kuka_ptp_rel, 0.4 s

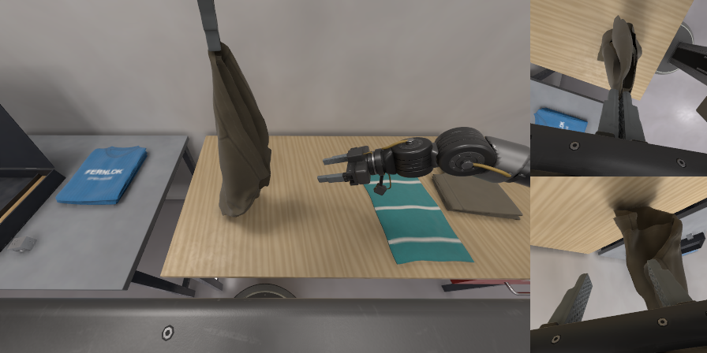R joints 77 65 -85 127 -33 2 83, 478 -184 1080, 30 77 -57, -91 40 6, 71. L joints 157 -3 -138 78 -59 75 -100, 490 88 1403, 0 0 -100, -99 -14 0, 3. Torso joints 808. Base. Head 0 52. Camera 125 0 1497, 62 0 -79, 0 -100 0

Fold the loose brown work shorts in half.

R: PTP_REL {A1 -1.56, A2 -7.86, A3 1.02, A4 -8.89, A5 1.41, A6 12.88, A7 -9.11}
R: GRIP(66.7)
L: PTP_REL {A1 -0.19, A2 0.32, A3 0.49, A4 0.44, A5 -0.10, A6 -0.59, A7 0.32}
L: GRIP(2.1)
SET_torso({t1 2.3})
